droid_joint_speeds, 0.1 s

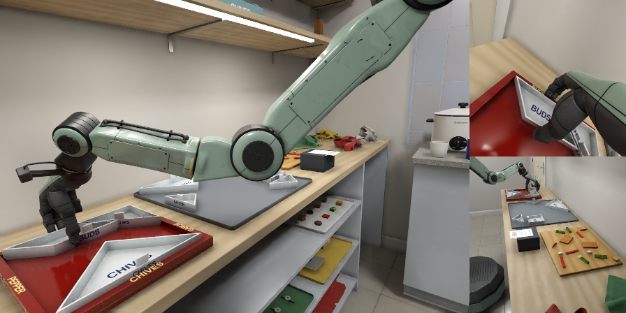R joints -39 39 65 -23 -76 39, 690 411 44, 0 -1 -100, 100 -1 0, 85, tips 19 5 149, 31 108 150, 8 109 150, -14 48 79. Torso joints 619. Base. Camera -2 628 333, 61 -76 -21, -78 -62 -4

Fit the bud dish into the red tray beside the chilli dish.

[0.00, 0.00, 0.08, 0.01, -0.07, -0.03, 0.27, 0.000, 0.000, 0.000, -0.001, -0.019, -0.001, -0.003, 0.012, 0.005, 0.000, 0.000, 0.000, 0.000, 0.000, 0.000, 0.00]
